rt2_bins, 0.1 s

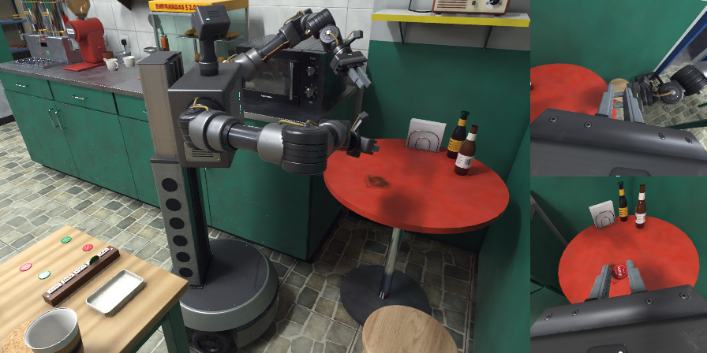R 603 -80 959, 64 63 -44, 72 -69 7, 28. L 563 -27 1160, 49 -69 -53, -81 -58 0, 17. Base. Camera 352 -1192 1492, -9 86 -51, 100 9 -2

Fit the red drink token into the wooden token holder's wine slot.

0 128 128 128 128 128 128 195 128 127 128 128 128 128 215 126 128 122
